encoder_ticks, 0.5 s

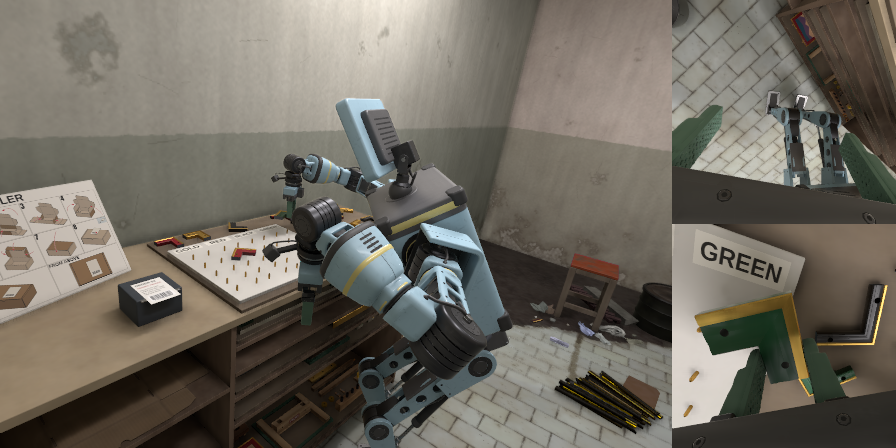R joints 121 70 -76 103 -87 104 44, 481 -416 958, 0 0 -100, -19 -98 0, 35. L joints 131 84 -70 118 -62 105 -138, 371 382 1043, 1 -26 -97, 0 -97 26, 110. Torso joints 353. Base. Camera 367 1129 1486, -5 -94 -34, -99 1 11
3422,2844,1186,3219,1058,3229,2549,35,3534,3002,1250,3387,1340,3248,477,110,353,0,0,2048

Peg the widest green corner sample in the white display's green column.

3402,2782,1188,3233,1051,3211,2467,0,3533,3002,1250,3388,1340,3248,477,110,353,0,0,2048
